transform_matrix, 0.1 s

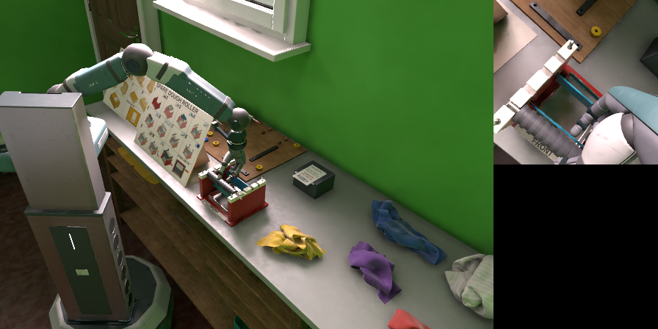R -51 -553 999, -37 50 -78, 51 -60 -62, 20, tips 15 23 124, 15 71 125, 6 44 74. Base. Camera -1179 -617 1890, 80 -1 -59, 1 -100 2
matrix: 0.778 0.506 -0.372 -0.051 0.627 -0.595 0.502 -0.553 0.032 -0.624 -0.781 0.999; gripper: 0.020; thumb: 0.015 0.023 0.124; index: 0.015 0.071 0.125; middle: 0.006 0.044 0.074
base: 0.000 0.000 0.000

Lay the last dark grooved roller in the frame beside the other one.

matrix: 0.800 0.478 -0.364 -0.022 0.600 -0.653 0.461 -0.568 -0.017 -0.587 -0.809 1.019; thumb: 0.015 0.022 0.124
